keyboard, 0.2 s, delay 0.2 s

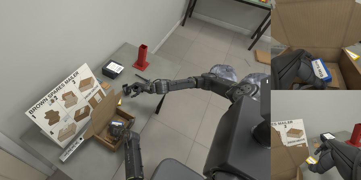R 31 792 591, -65 71 -28, -40 0 92, 19, tips 12 17 104, 13 61 105, 5 37 62, -9 34 55, -18 33 50. L -48 926 444, 6 79 61, 99 0 -10, 45, tips 12 1 105, 13 -76 106, 5 -37 53, -8 -35 47, -18 -35 43. Base. Camera 975, 6 79 61, 100 -7 0

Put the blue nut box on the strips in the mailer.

R> a20 r31 s7 i4 q4 j4 L> z2 thumb 1 1 0 index 1 -1 0
